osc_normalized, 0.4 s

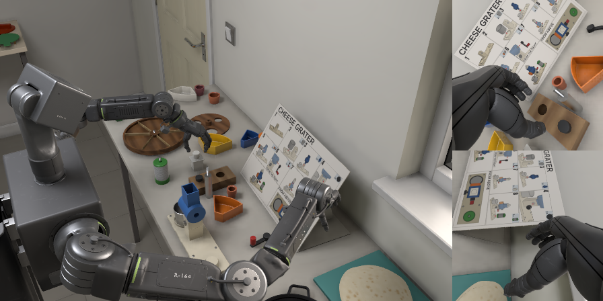R 702 -155 232, 30 -15 -94, 61 79 7, 72, tips 13 -3 105, 18 82 105, 3 81 105, -10 82 102, -24 82 89. L 535 354 189, 3 1 -100, -90 43 -3, 44, tips 12 -11 105, 17 -68 105, 3 -68 105, -10 -68 102, -23 -70 92. Base. Camera 48 -899 1151, 35 73 -59, 90 -44 -2

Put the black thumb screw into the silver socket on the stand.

[0.000, 0.000, 0.000, 0.000, 0.000, 0.000, -0.78, 0.000, 0.000, 0.000, 0.000, 0.000, 0.000, 0.000, 0.000, 0.000, 0.000, 0.000, 0.000, 0.000, 0.000, 0.000, 0.019, 0.032, -0.430, -0.019, 0.031, 0.342, -0.11, 0.000, 0.000, 0.000, 0.000, 0.000, 0.000, 0.000, 0.000, 0.000, 0.000, 0.000, 0.000, 0.000, 0.000, 0.000, 0.000, 0.000, 0.000]
